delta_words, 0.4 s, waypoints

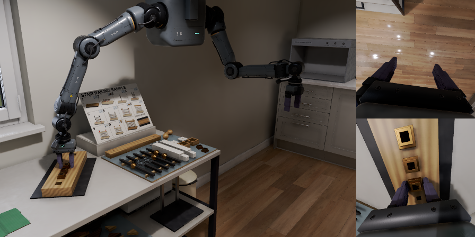R -527 639 1300, 1 100 -1, -99 1 -12, 40. L 614 422 1568, 0 100 0, 74 0 67, 94. Camera 698, 0 30 95, 100 0 0

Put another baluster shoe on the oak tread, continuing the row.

R right 38 up 37 away 16 ccw 2 open 4
